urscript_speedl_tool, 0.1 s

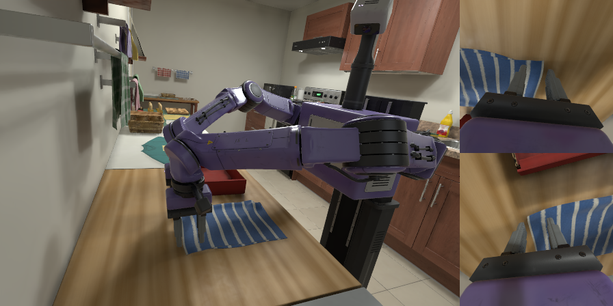R -96 362 623, 9 100 4, 95 -9 30, 43. L -55 361 471, 8 100 3, -95 8 -29, 40. Base. Camera 393, 3 30 95, 99 -11 0

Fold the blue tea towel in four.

speedl(in_tool([0.000, -0.009, 0.047, 0.00, 0.00, 0.00]), a=5) # right
rq_move(138) # right
speedl(in_tool([0.002, 0.006, 0.038, 0.00, 0.00, 0.00]), a=5) # left
rq_move(146) # left
set_base([0.000, 0.000, 0.00])
